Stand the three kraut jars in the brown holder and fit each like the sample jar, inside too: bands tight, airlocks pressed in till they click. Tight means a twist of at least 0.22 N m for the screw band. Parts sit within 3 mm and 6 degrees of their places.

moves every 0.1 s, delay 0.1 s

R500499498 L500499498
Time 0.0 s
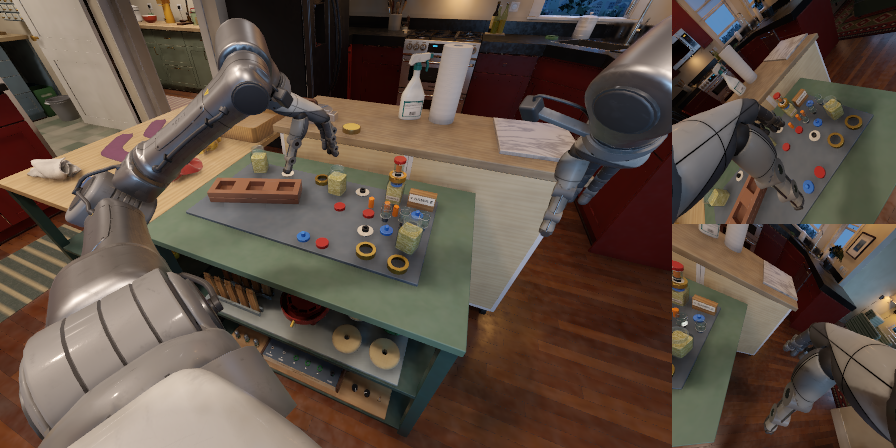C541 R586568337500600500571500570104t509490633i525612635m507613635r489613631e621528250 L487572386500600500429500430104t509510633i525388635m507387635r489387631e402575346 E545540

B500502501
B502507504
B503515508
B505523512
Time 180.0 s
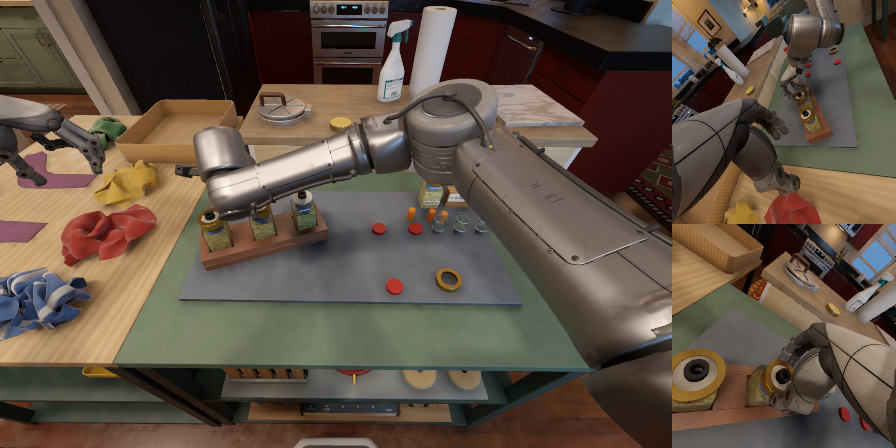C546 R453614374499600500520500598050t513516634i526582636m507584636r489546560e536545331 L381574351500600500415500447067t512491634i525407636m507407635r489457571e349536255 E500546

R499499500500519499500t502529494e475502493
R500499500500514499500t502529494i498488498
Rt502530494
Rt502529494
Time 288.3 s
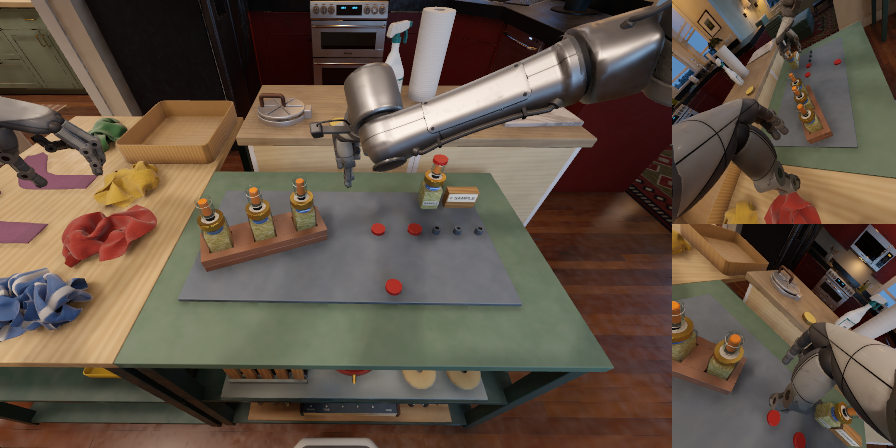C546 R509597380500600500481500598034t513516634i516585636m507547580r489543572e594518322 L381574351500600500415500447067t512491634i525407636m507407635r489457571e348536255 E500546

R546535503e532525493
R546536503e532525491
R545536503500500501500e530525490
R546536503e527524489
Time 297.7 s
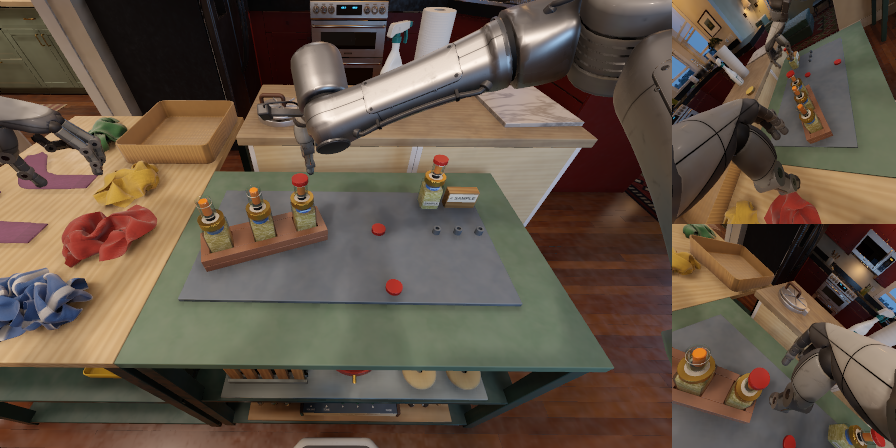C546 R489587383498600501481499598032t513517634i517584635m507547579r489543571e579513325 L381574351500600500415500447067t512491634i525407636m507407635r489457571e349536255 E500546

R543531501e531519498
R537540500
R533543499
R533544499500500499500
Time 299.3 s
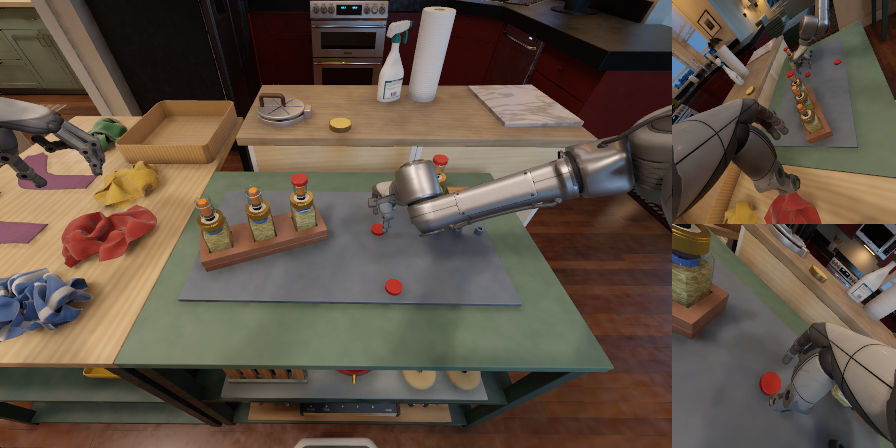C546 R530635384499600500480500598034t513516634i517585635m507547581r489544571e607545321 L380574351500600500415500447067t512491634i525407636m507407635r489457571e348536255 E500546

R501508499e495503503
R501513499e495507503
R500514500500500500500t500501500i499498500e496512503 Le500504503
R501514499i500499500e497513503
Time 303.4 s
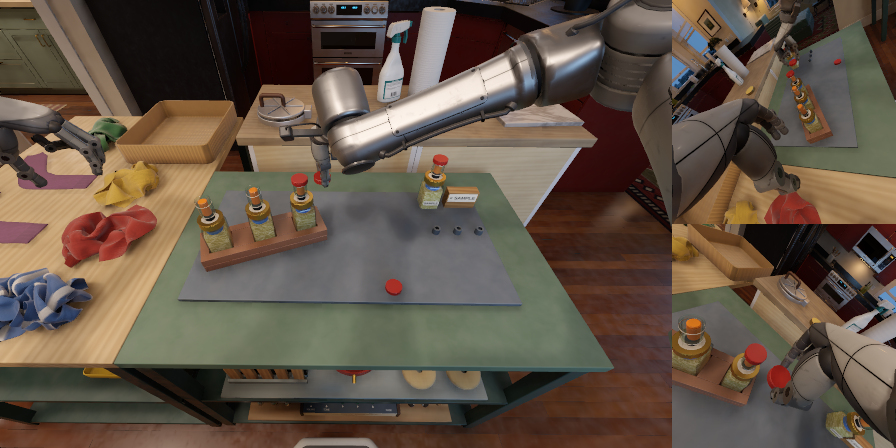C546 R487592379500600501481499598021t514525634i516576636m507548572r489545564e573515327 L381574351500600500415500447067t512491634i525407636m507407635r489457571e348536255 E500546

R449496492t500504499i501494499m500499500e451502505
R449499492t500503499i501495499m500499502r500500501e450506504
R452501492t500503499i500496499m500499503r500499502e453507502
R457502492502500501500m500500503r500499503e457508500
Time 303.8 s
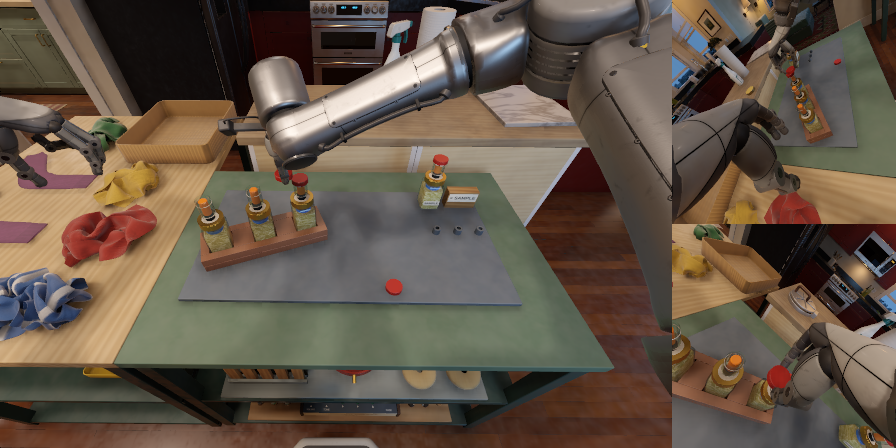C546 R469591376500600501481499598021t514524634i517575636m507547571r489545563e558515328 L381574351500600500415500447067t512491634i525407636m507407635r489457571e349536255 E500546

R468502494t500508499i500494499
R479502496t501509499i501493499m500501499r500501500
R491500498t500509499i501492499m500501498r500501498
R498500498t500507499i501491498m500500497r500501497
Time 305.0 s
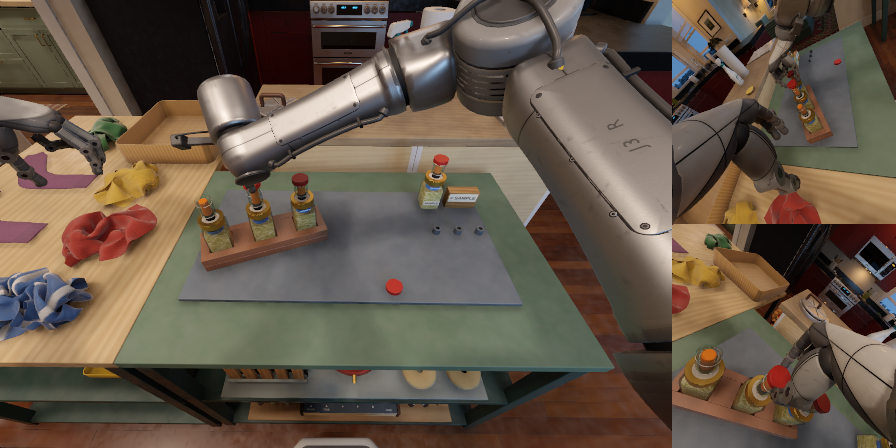C546 R453596374499600503481497598021t514525634i516576636m507548572r489545564e544521329 L381574351500600500415500447067t512491634i525407636m507407635r489457571e349536255 E500546

R501509498t500506499i501493499
R501505499t500505499i501495499m500500501r500500501
R501501499t500503499i501496499m500500502r500499502
Rt499503499m500500503r500499503
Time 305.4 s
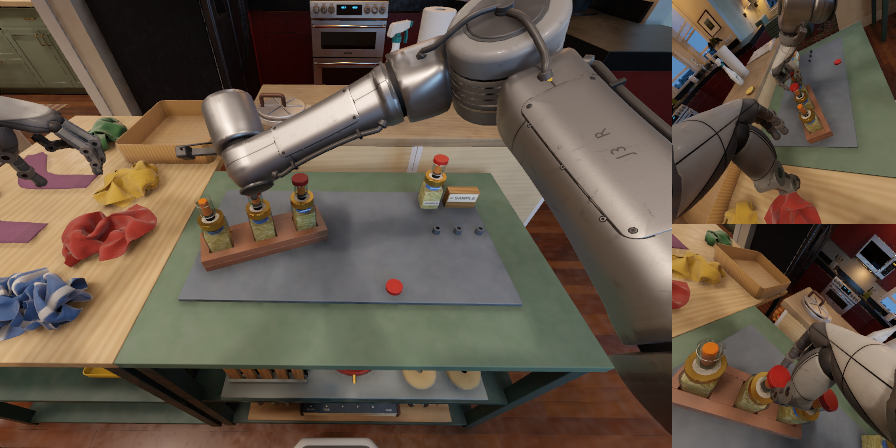C546 R453599374499600503481497598021t514524634i516575636m507548571r489545563e544523329 L381574351500600500415500447067t512491634i525407636m507407635r489457571e349536255 E500546

Rt500503499i500497499m500500503r500499503
Rt500504499i500496499m500500502r500500501
Rt500501500i500499500m500500499r500500499
Rt500499500i500500501m500500498
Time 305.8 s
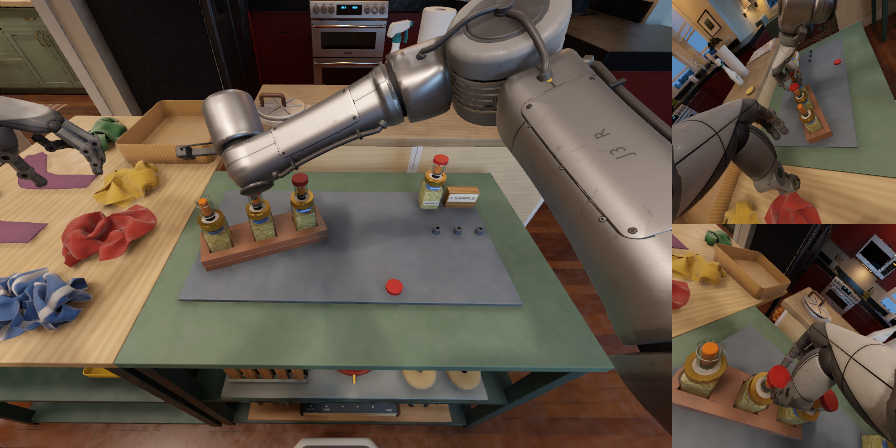C546 R453599374499600503481497598021t514524634i516576635m507547574r489544566e544523329 L381574351500600500415500447067t512491634i525407636m507407635r489457571e349536255 E500546

Ri500501500
Rt500499500
Rt500499500i500501499
Rt499497500i500503500
Rt499494500i500507500m500500502r500500502
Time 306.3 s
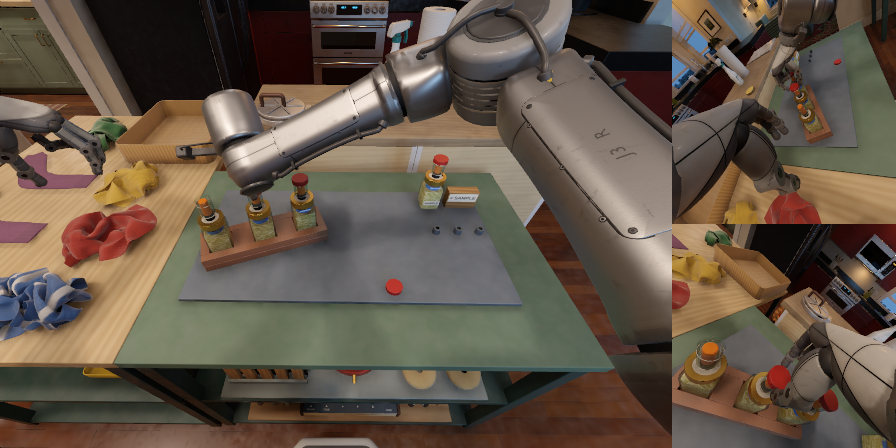C546 R453599374499600503481497598025t514522634i516578635m507547572r489544565e544523329 L381574351500600500415500447067t512491634i525407636m507407635r489457571e349536255 E500546

Rt498491500i500510500m500500505r500499504
Rt499494500i500507500m500500506r500499505
Rm500500505
Rr500500502
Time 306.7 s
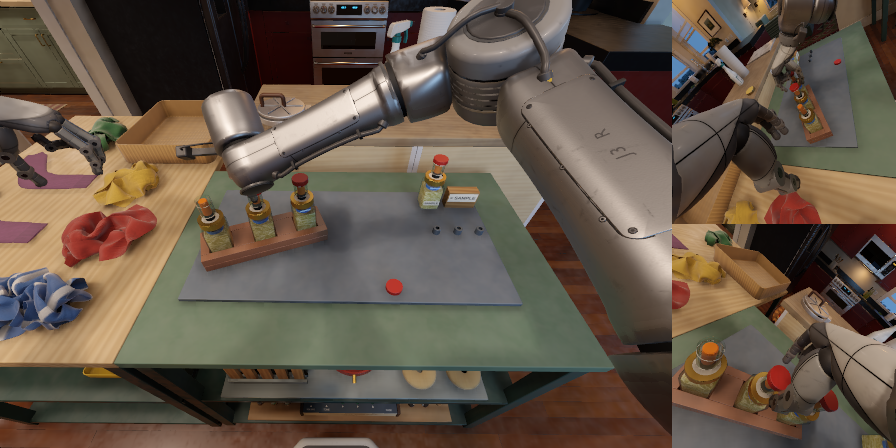C546 R453599374499600503481497598037t513514634i516587636m507547578r489543570e544523329 L381574351500600500415500447067t512491634i525407636m507407635r489457571e349536255 E500546

R501497499
R501490499m500500501r500500501e498494498
R503481498t500501500i500498500r500500501e501488497
R510469494501497500500t500502500i500497500e511480496
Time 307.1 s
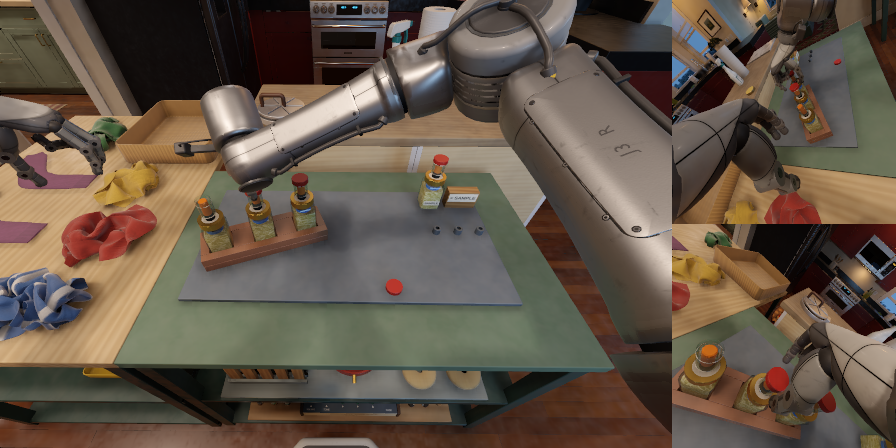C546 R453597374498600503481497598037t513514634i516587636m507547580r489543571e544522329 L381574351500600500415500447067t512491634i525407636m507407635r489457571e349536255 E500546

R520464490500494500500t500506500i500493500m500500497r500500498e524476495
R535474485500491500500t500501500i500500499m499500500r500500501
R547491480499488500500i500502500m500500501r500500501
R552508478499486500500
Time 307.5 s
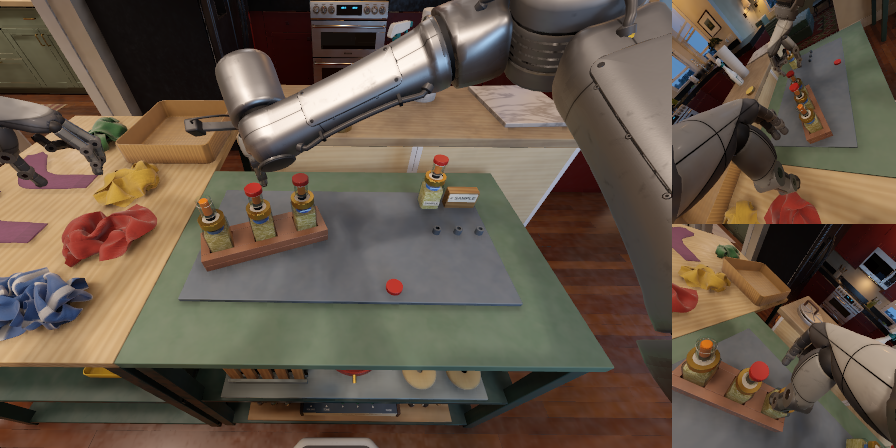C546 R466586368498600504469496595033t513517634i516585635m506547580r489543571e562512327 L381574351500600500415500447067t512491634i525407636m507407635r489457571e349536255 E500546

R550521478498486499500e554510498
R547529479498487499500e549515497
R545533479498488499500e548520496
R545534479499488499500e547524494
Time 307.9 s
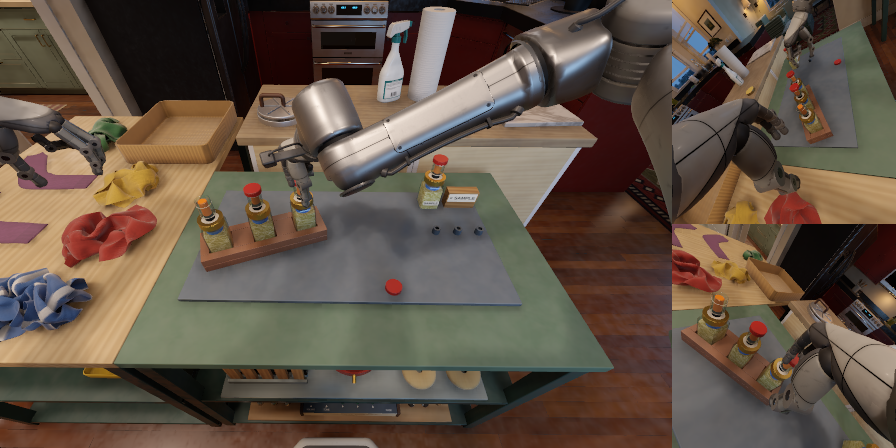C546 R485596359498600502451497587035t513516634i516586636m507547580r489543572e584518326 L381574351500600500415500447067t512491634i525407636m507407635r489457571e348536255 E500546

R546535479499488500500e546526491
R545535480499488500500
R545534480499488499500
R544534480499488499500
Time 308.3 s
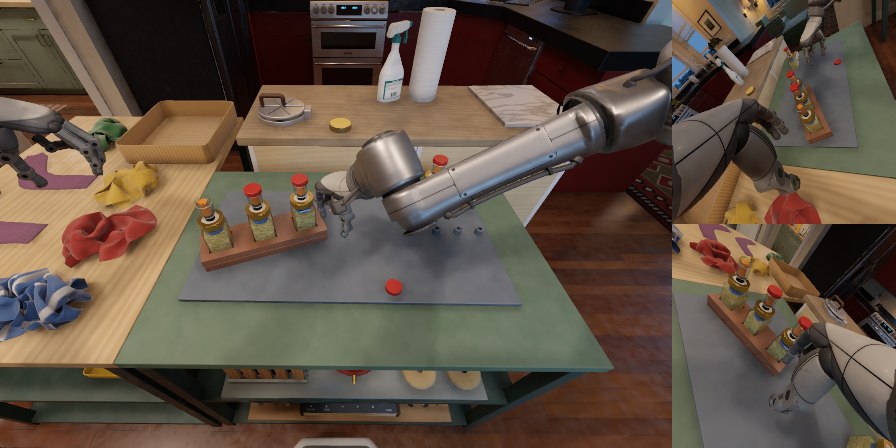C546 R501609352498600502438498579035t513516634i516586636m507547580r489543572e599526322 L381574351500600500415500447067t512491634i525407636m507407635r489457571e348536255 E500546

R544534480499488500500
R544534480499488500500
R544533480499488499500e535513476
R543532480499488499500
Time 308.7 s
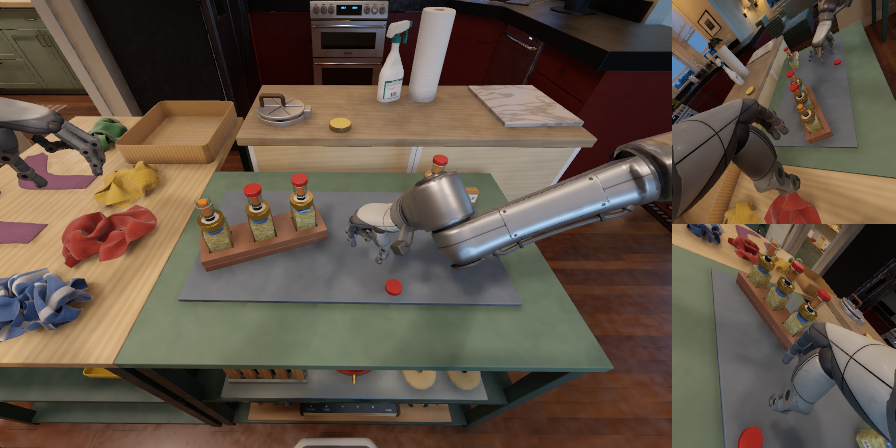C546 R521625343499600501424499565035t513516634i516586636m507547580r489543572e620538311 L380574351500600500415500447067t512491634i525407636m507407635r489457571e348536255 E500546

R539529482499489500500
R530522486499492500500
R520515491499495500500
R510507495
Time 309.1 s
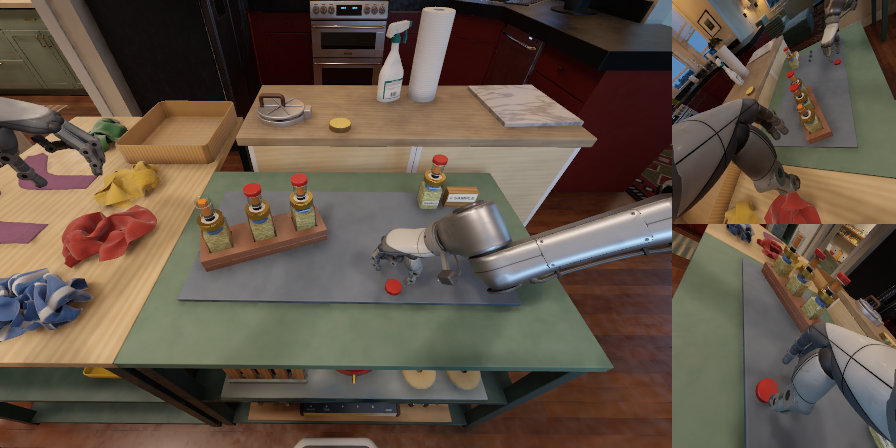C546 R533634338499600500417499556035t513516634i516586636m507547580r489543572e628541304 L380574352500600500415500447067t512491634i525407636m507407635r489457571e348537255 E500546

R504502498
hold
hold
R500504500
R500509500
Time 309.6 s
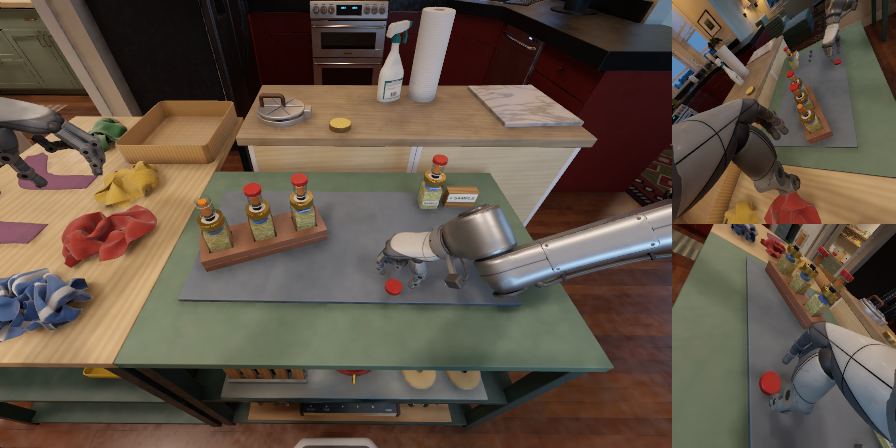C546 R535635337500600500416500555035t513516634i516586636m507547580r489543572e630542302 L380574352500600500415500447067t512491634i525407636m507407635r489457571e348537255 E500546

R500513500500499499500
R500515499t500501500i500498500
R500514499500500500500i500499500
R500511499t500505500i500495500m500500498r500500498
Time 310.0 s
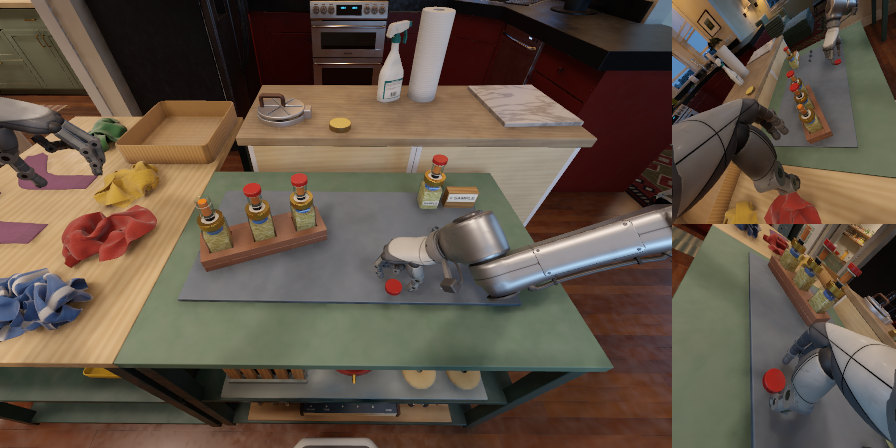C546 R534641337501600500416501554034t513516634i516585636m507547580r489543572e629547303 L380574352500600500415500447067t512491634i525407636m507407635r489457571e348537255 E500546

R501506498t500501500i500498500m499500500r500500499
R501503499t501503500i500496500m500500501r500500501
Rt501503500i500494500m500500501r500500501
hold
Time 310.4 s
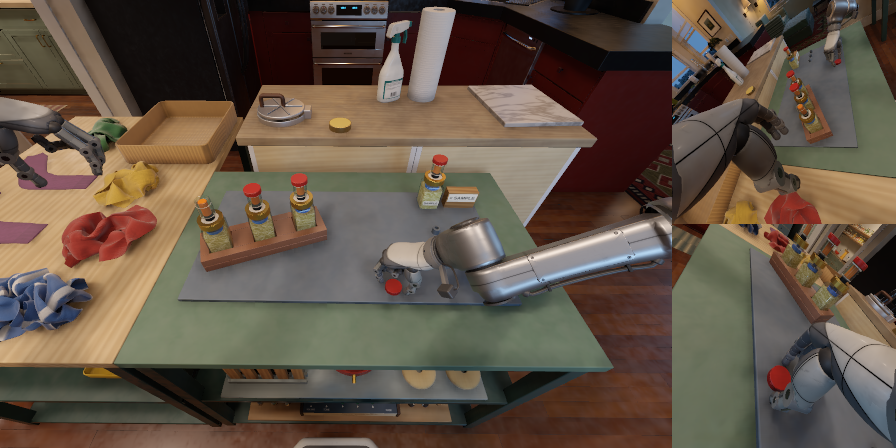C546 R534644338500600500416500554029t513519634i516582636m507547580r489543571e629549304 L380574352500600500415500447067t512491634i525407636m507407635r489457571e348537255 E500546

Rt501503500i500494499
Rt500503500i500494499
Rt500503500
Rt500503500
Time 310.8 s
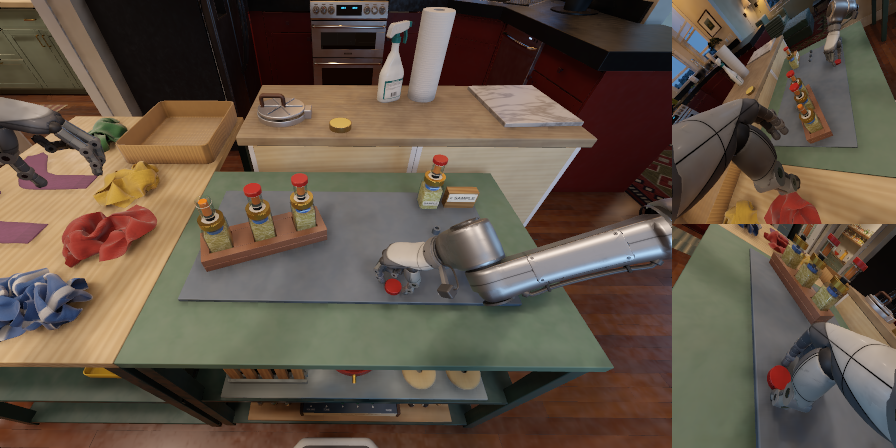C546 R534644338500600500416500554024t514523634i516579635m507547580r489543571e629549303 L380574352500600500415500447067t512491634i525407636m507407635r489457571e348537255 E500546

Rt500501500i501498500
R502500499t500505499i501493499m500500498r500500498
R502495499t500506499i501492499m500500496r500500497
R501488499t500506499r500500497
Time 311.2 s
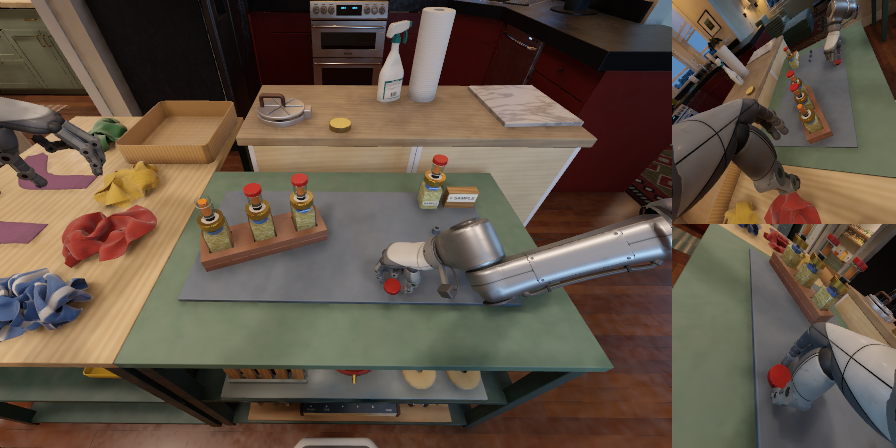C546 R534644338500600500416500554022t514525634i516579635m507547580r489543571e629549303 L380574352500600500415500447067t512491634i525407636m507407635r489457571e348537255 E500546

R501478499t500506499i500493499m500500497r500500497
R500473498t500507499m500500497r500500497e498472500
R500476499t500507499m500500497r500500497
R500482499t500507499m500500497r500500497
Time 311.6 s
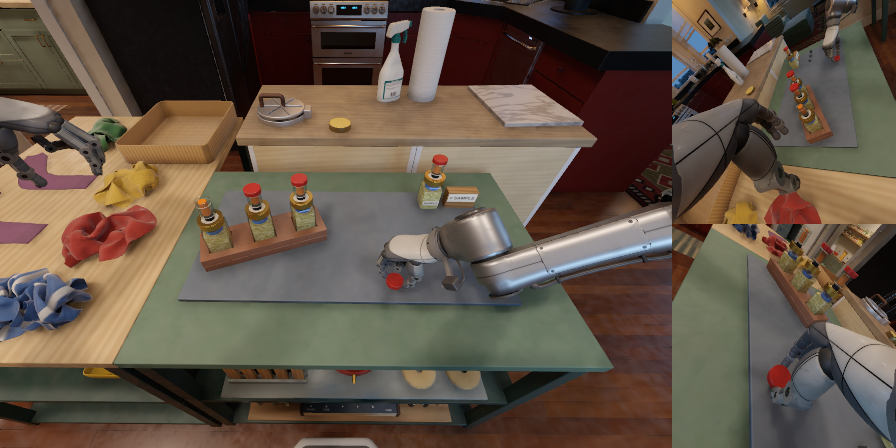C546 R534634337500600500416500554020t514525634i516576635m507547575r489544566e629539303 L380574352500600500415500447067t512491634i525407636m507407635r489457571e348537255 E500546

R501490499t500507499m500500497r500501497
hold
Rt500507499m500501498r500501498
hold
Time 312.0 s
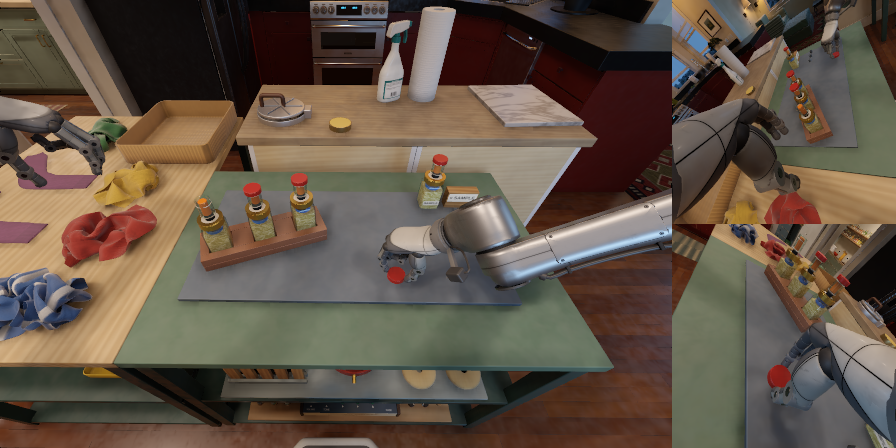C546 R534631337500600500416500554021t514525634i516576635m507548570r489545562e629537302 L380574352500600500415500447067t512491634i525407636m507407635r489457571e348537255 E500546

hold
hold
R494496501t500507499m500500499r500501500
R486492503500501500500t500507499
R474488506t500507499
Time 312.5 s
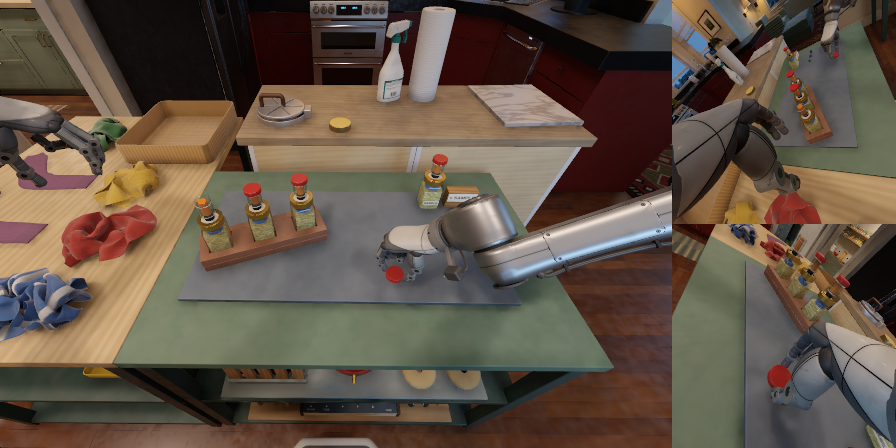C546 R531630338500600499416501555021t514525634i516576635m507548570r489546562e627536304 L380574352500600500415500447067t512491634i525407636m507407635r489457571e348537255 E500546

R464483509501502500500t500507499
R456480510501503500500t500507499
R453478511500503501500t499507498e462488528
R452478511500502501500t499507498e457485527
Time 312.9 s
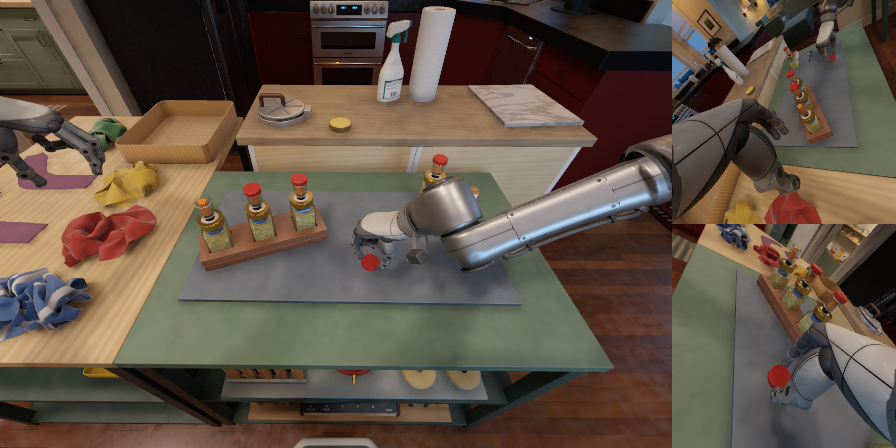C546 R514622343500600499418500558021t514525634i516576635m507548569r489546562e614533315 L380574352500600500415500447067t512491634i525407636m507407635r489457571e348536255 E500546

R453478511501502500500t499506499e457485524
R453478510501503500500t499506499e457485521
R453477511501503501500t499506499e456486518
R453477511500503501500t499507499i501494499e455485515
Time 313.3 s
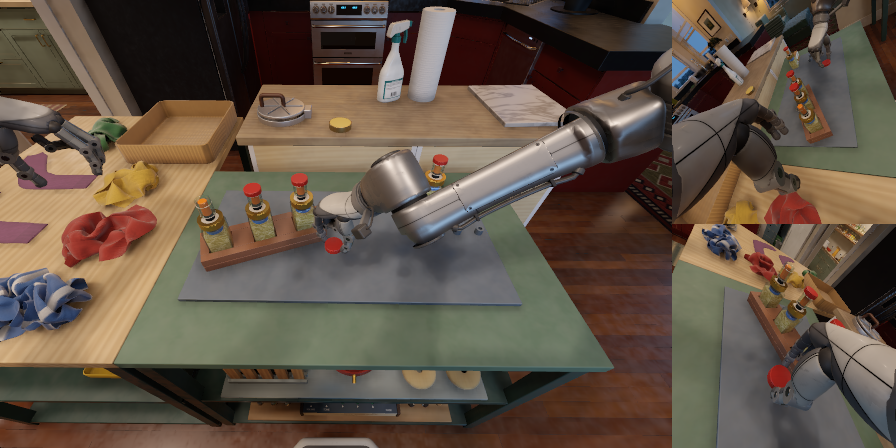C546 R494614348500600500420500560021t514525634i516576635m507548569r489546562e595526324 L381574351500600500415500447067t512491634i525407636m507407635r489457571e348536255 E500546

R453478511t499507499e454484512
R453478511501502501500t499507499e453486510
R453478511501503501500t499507499e453486507
R453478511501503501500t499507499e452486504
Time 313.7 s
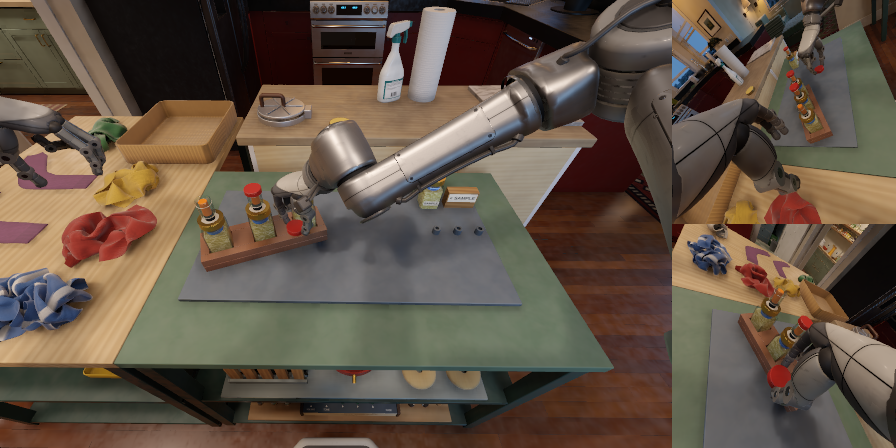C546 R474605353500600499423500563021t514525634i516576635m507548569r489546562e576519328 L381574351500600500415500447067t512491634i525407636m507407635r489457571e348536255 E500546

R452478511501503501500t499507498
R452478511501503501500t499507498
R452480511501502501500t499507498
R452482512501502501500t499506499e450494496
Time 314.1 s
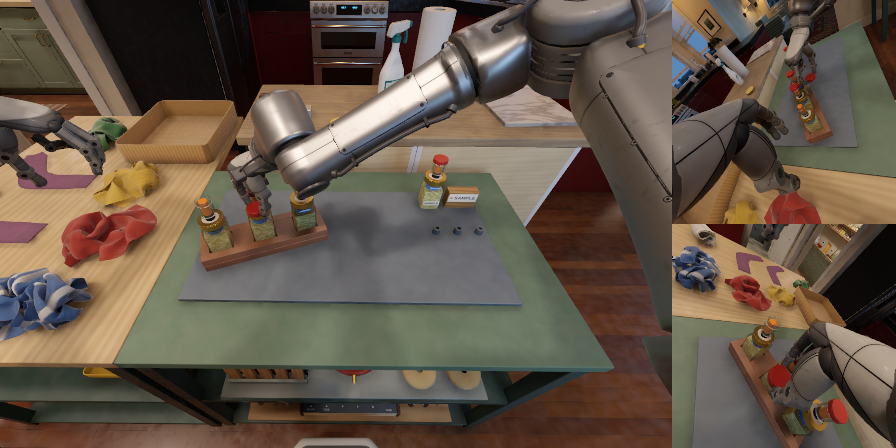C546 R456597357499600499425500566021t514526634i516576635m507548569r489546562e561515328 L381574351500600500415500447067t512491634i525407636m507407635r489457571e349536255 E500546

R452485512501503501500t499506499e448497494
R453489511502503501500t499506499
R457493510502503501500t499507499
R468497508t499507499
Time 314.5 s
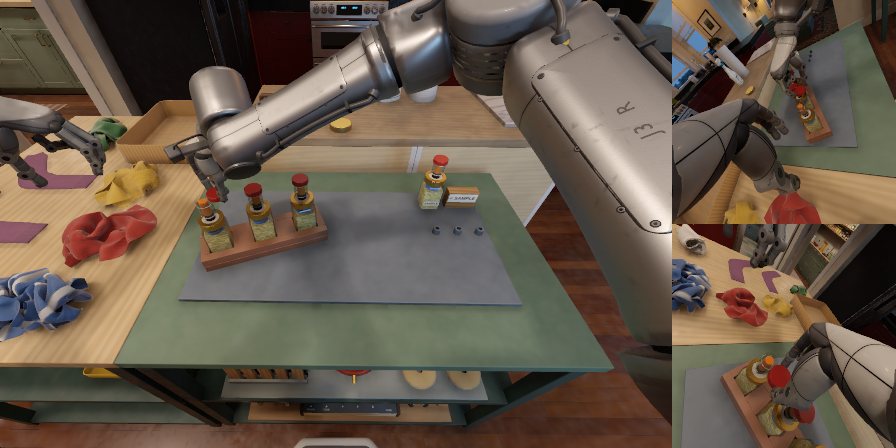C546 R433592363499600499428500569021t514525634i516576635m507548569r489546562e536514325 L381574351500600500415500447067t512491634i525407636m507407635r489457571e349536255 E500546

R480499505t499507499
R492500502t499507499
R499500501t499507499
Rt499507499
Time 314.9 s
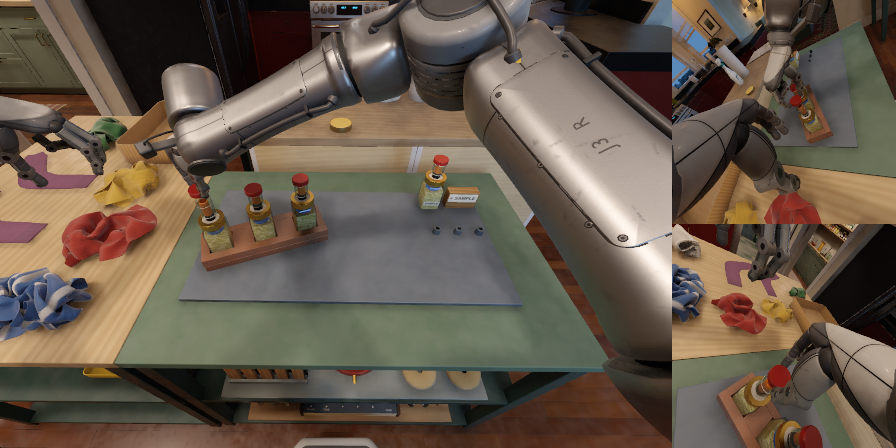C546 R427592365498600500428499570021t514525634i516576635m507548569r489546562e530517324 L381574351500600500415500447067t512491634i525407636m507407635r489457571e349536255 E500546

Rt499507499
R501500498t499507498
R501503498500501501500t499507498
R502508498t499507498
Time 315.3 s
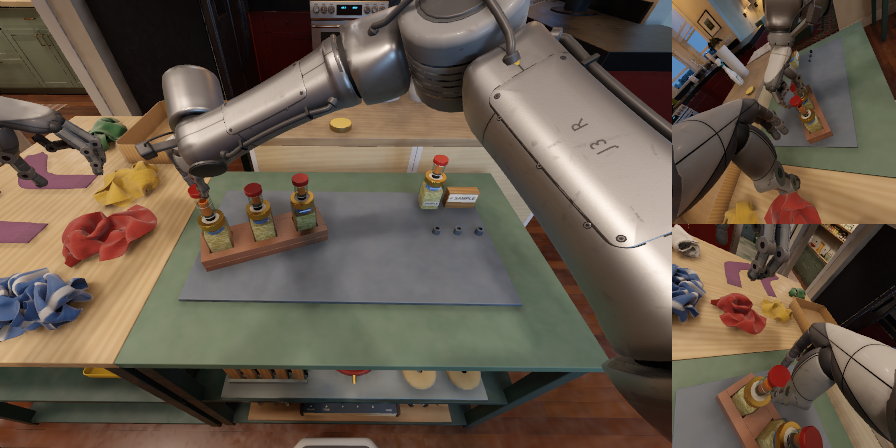C546 R427593365498600500428498570021t514526634i516576635m507548569r489546562e530517324 L381574351500600500415500447067t512491634i525407636m507407635r489457571e349536255 E500546

R502511499t499506499e497508501
R502511499500500501500t499506499e496507501
R501510499t499506499
R501508498t499507499
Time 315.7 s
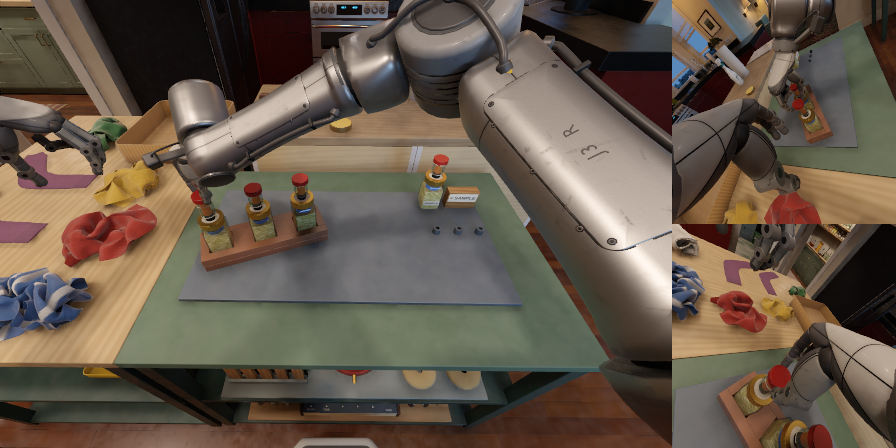C546 R427598365497600500429498570021t514525634i516576635m507548569r489546562e530519325 L381574351500600500415500447067t512491634i525407636m507407635r489457571e349536255 E500546

R501505499t499507499
Rt499507499
Rt498507499
Rt498507499
Rt499505499i501495499
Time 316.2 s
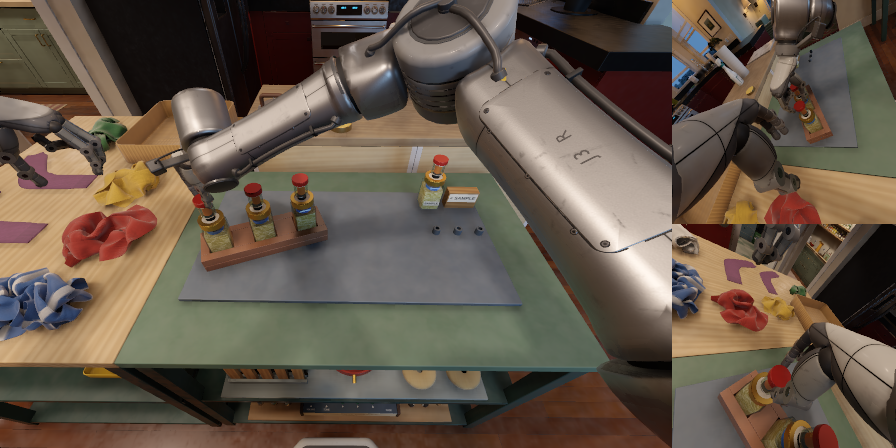C546 R427599365497600500429498570021t514525634i516576635m507548569r489546562e530521325 L381574351500600500415500447067t512491634i525407636m507407635r489457571e349536255 E500546

Rt499502500i500498500
R502499499t500499500i500501500
hold
Rt500499500i500501500
Rt500499500i500501500
Rt500497500i500503500
Rt499494500i500506500m500499503r500499503
Rt499491500i500509500m500499506r500499505
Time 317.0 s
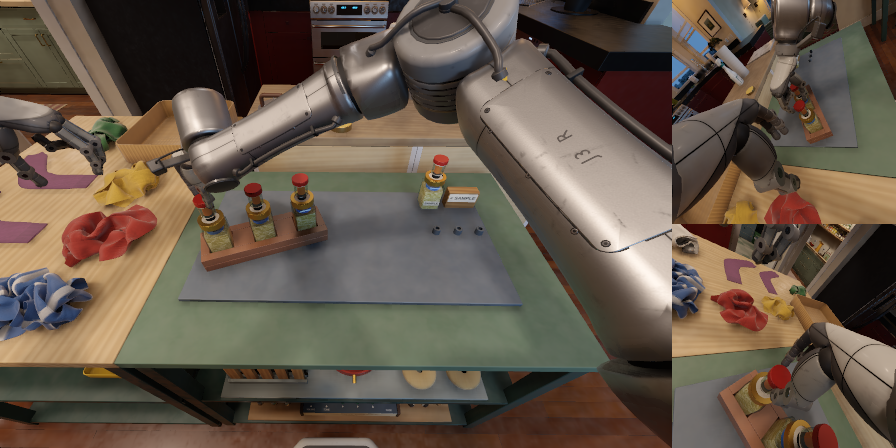C546 R427599365497600500429498570027t514521634i516581635m507548570r489545563e530520325 L381574351500600500415500447067t512491634i525407636m507407635r489457571e349536255 E500546

Rm500500507r500498507
Rm500500506
Ri500501500m500500505r500499504
R501497498
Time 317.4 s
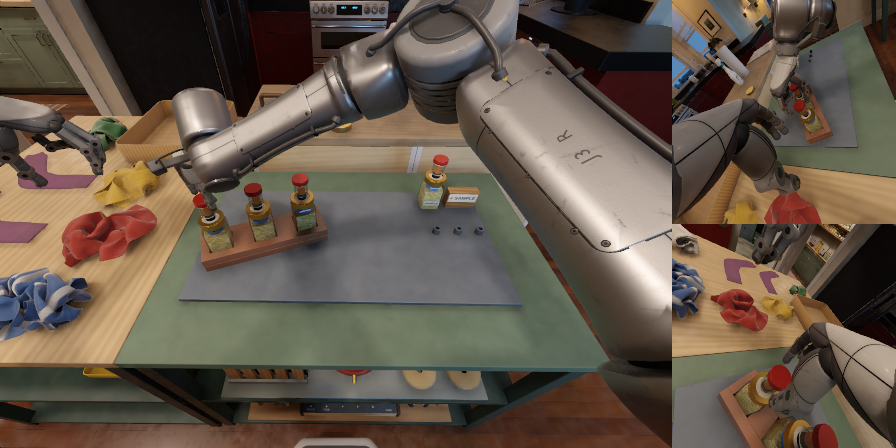C546 R427599365497600500429498570037t513514634i516588635m507547578r489543570e530520325 L381574351500600500415500447067t512491634i525407636m507407635r489457571e349536255 E500546

R501490498
R503481499t500498500i500502500
R509469499t499497500i500503500
R519462498i500503500
